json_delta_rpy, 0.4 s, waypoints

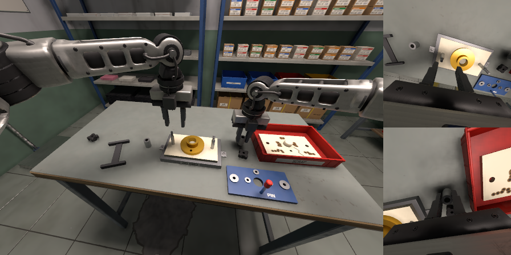R 491 -192 38, 0 0 -100, -12 -99 0, 23. L 461 64 139, 0 0 -100, -8 -100 0, 43. Base. Head 1 40. Camera 125 1 401, 76 2 -64, 2 -100 0

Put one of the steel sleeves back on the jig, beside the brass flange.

{"right": {"position": {"x": -18.5, "y": 47.9, "z": 76.4}, "rotation": {"roll": 0.0, "pitch": -0.1, "yaw": 0.0}, "grip": 0.00}, "left": {"position": {"x": 13.0, "y": 103.2, "z": -46.3}, "rotation": {"roll": -0.2, "pitch": -0.1, "yaw": -1.7}}, "base": {"forward": -0.1, "left": 0.0, "turn_left": 0.0}}
